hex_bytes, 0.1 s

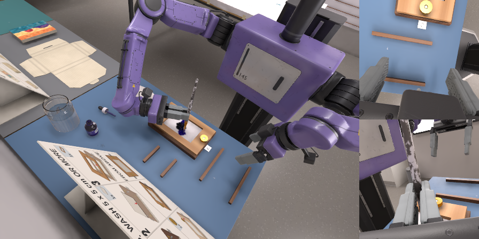R 86 491 416, 99 -1 -13, -13 0 -99, 11. L 277 481 291, -32 91 25, 62 0 79, 94. Base. Camera 1395, 10 78 62, 99 -13 0

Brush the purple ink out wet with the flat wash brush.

8067C880A800800800FFF800800800800800800015800800800
